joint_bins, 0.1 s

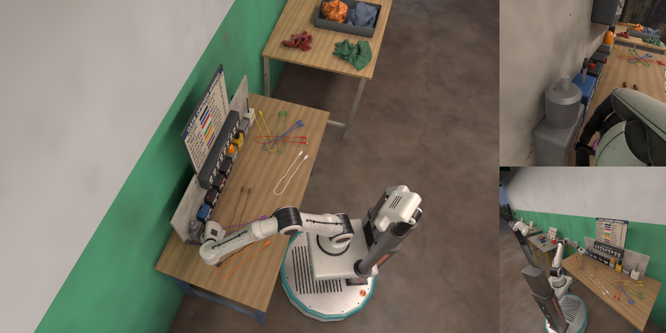R joints -9 40 86 -71 78 133, 736 -79 44, 39 -16 -91, -38 -93 0, 0, tips 23 52 154, 26 80 157, 9 64 89, -15 62 80, -31 59 72. Torso joints 466. Base. Camera 426 547 1819, 2 -50 -87, -100 5 -5

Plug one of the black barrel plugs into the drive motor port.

128 128 127 128 128 128 0 128 128 128 128 128 128 128 128 128 128 128 128 128 128 128 128 128 128 128
